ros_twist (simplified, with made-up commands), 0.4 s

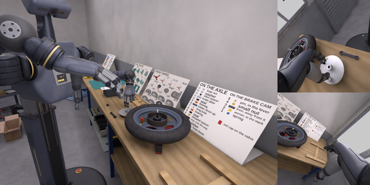R 470 -241 367, 21 15 -97, 79 55 26, 96, tips 15 -11 124, 21 103 125, 4 105 126, -13 105 122, -28 103 103. L 309 339 82, 0 0 -100, -30 95 0, 38, tips 14 -20 124, 24 -73 125, 7 -74 125, -10 -40 66, -21 -39 59. Base. Camera 694 -568 523, -29 89 -34, 95 32 2

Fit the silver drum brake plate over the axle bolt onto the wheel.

right_twist: {linear: {x: 0.000, y: 0.000, z: 0.000}, angular: {x: 0.00, y: 0.00, z: 0.00}}
right_gripper: {position: 0.096}
right_thumb: {thumb_x: 0.000, thumb_y: 0.000, thumb_z: 0.000}
right_index: {index_x: 0.000, index_y: 0.000, index_z: 0.000}
right_middle: {middle_x: 0.000, middle_y: 0.000, middle_z: 0.000}
right_ring: {ring_x: 0.000, ring_y: 0.000, ring_z: 0.000}
right_little: {little_x: 0.000, little_y: 0.000, little_z: 0.000}
left_twist: {linear: {x: 0.010, y: -0.016, z: -0.049}, angular: {x: 0.00, y: 0.00, z: 0.02}}
left_gripper: {position: 0.038}
left_thumb: {thumb_x: 0.000, thumb_y: 0.000, thumb_z: 0.000}
left_index: {index_x: 0.000, index_y: 0.000, index_z: 0.000}
left_middle: {middle_x: 0.000, middle_y: 0.000, middle_z: 0.000}
left_ring: {ring_x: 0.000, ring_y: 0.000, ring_z: 0.000}
left_little: {little_x: 0.000, little_y: 0.000, little_z: 0.000}
cmd_vel: {linear: {x: 0.000, y: 0.000}, angular: {z: 0.000}}
